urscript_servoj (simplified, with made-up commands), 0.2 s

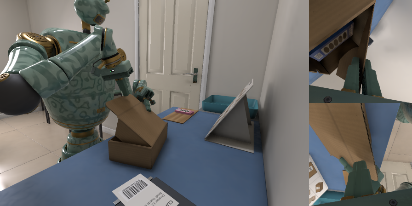R joints 69 39 -47 136 122 -121 29, 385 -95 219, 14 40 -91, -98 -8 -19, 0. L joints 17 14 -36 129 42 -67 -48, 447 -24 133, 58 -72 -38, 58 4 81, 7. Torso joints 265. Base. Camera 735 -601 328, -39 89 -24, 91 41 2
right: servoj([1.2111, 0.6842, -0.8280, 2.3787, 2.1253, -2.1062, 0.5078])
right: rq_move(255)
left: servoj([0.2959, 0.2449, -0.6237, 2.2544, 0.7332, -1.1721, -0.8325])
left: rq_move(239)
set_torso([0.265])
set_base([0.000, 0.000, 0.0000])

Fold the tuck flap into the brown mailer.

right: servoj([1.1795, 0.6489, -0.8926, 2.4223, 2.0529, -2.0960, 0.5677])
left: servoj([0.2958, 0.2453, -0.6230, 2.2538, 0.7340, -1.1740, -0.8309])
left: rq_move(240)
set_base([0.000, 0.000, -0.0001])
